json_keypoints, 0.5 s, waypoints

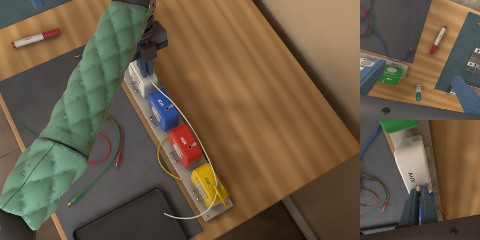R 1006 -195 118, -4 -25 -97, 100 -8 -2, 6. L 854 30 299, 0 0 -100, 0 100 0, 110. Camera 764 -611 1004, 25 28 -93, 83 -56 6
{"right": {"points": [1010.8, -165.3, 233.8, 993.7, -194.2, 117.9, 1019.2, -196.2, 117.4]}, "left": {"points": [853.7, 30.2, 419.5, 853.5, 95.5, 299.6, 853.6, -34.5, 299.3]}}

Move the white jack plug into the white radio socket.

{"right": {"points": [1009.2, -165.0, 234.6, 985.2, -193.6, 118.5, 1028.6, -197.0, 118.5]}, "left": {"points": [853.2, 29.8, 419.7, 853.1, 95.0, 299.8, 853.1, -35.0, 299.6]}}
